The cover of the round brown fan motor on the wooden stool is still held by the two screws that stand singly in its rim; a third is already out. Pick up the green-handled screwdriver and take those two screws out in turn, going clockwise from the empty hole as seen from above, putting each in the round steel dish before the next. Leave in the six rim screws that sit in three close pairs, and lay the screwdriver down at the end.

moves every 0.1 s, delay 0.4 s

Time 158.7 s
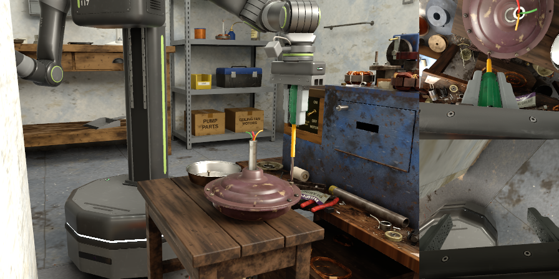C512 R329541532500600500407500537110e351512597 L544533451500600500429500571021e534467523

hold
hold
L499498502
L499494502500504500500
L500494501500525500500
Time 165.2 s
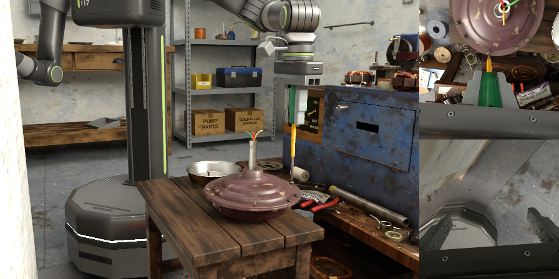C512 R329541532500600500407500537110e351512597 L544533451500600501448500585021e533467522

L500502501499487500500
hold
hold
L500499502
L500495502499504500500
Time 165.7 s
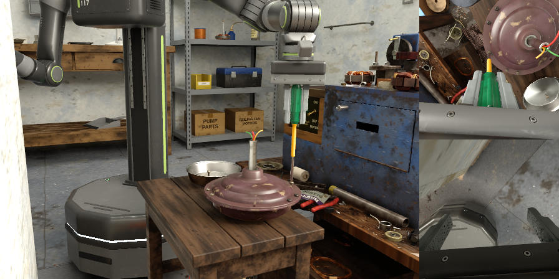C512 R329541532500600500407500537110e351512597 L544533451500600500401500516021e534466523

L500495501500525500500
L499496501500547499500
L499498501500556499500
L499498502500558500500
L499499502500558501500
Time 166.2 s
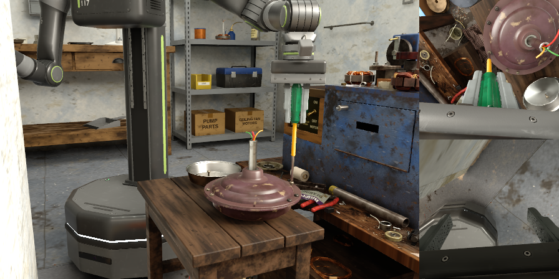C512 R329541532500600500407500537110e351512597 L545532451500600500403500523021e534466523

L500499502500558500500
L500498501500558500500
L499498501500559500500
L499498502500559499500
L500499502500559499500
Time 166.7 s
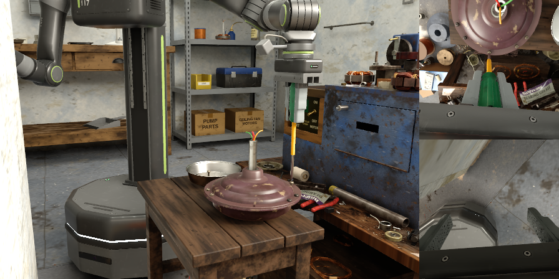C512 R329541532500600500407500537110e351512597 L544532451500600500473500596021e535466523

L500499501500558500500
L499498501500558500500
L499498502500558500500
L500498502500558500500
L500499501500559500500
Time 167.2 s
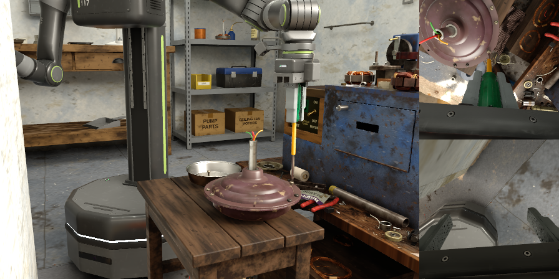C512 R329541532500600500407500537110e351512597 L545532451500600500575500566021e535466523

L499499501500559499500
L499499502500558499500
L500498502500558500500
L500498502500559500500
L499498501500559500500
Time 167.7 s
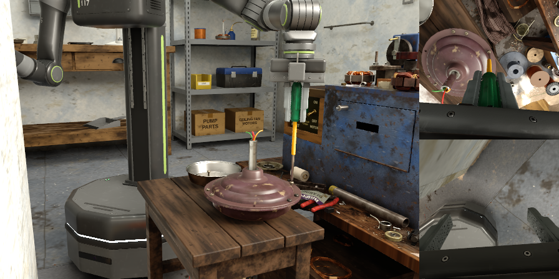C512 R329541532500600500407500537110e351512597 L545532451500600500592500462021e534466523

L499499501500558500500
L499499501500558500500
L500498502499559500500
L500498502499559500500
L500498502500558500500
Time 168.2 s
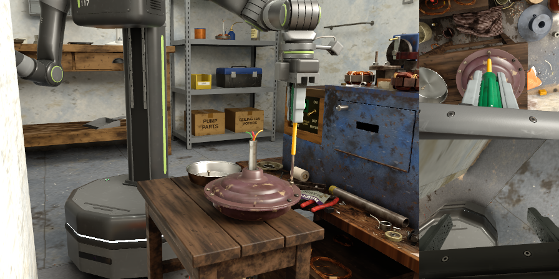C512 R329541532500600500407500537110e351512597 L544532451500600500506500400021e534466523

L499499501500554500500
L499499501500534500500
hold
L499498501500502500500
hold
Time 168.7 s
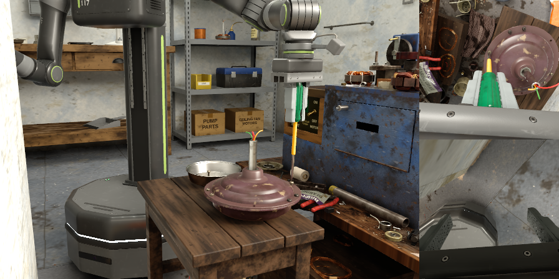C512 R329541532500600500407500537110e351512597 L545532451500600500414500450021e535466523

hold
L500502502
L500505502499496500500
L499503502499475500500
L500501502500453500500
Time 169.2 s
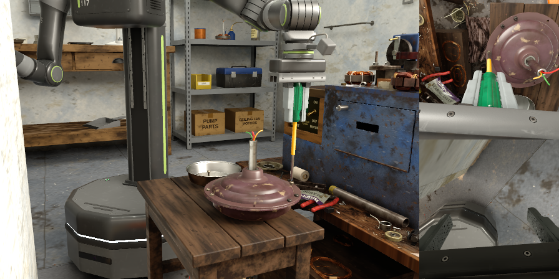C512 R329541532500600500407500537110e351512597 L544532450500600500405500468021e534466523

L500501501500443500500
L499501501500441500500
L499502502500441500500
L499502502499440500500
L499502502499440500500
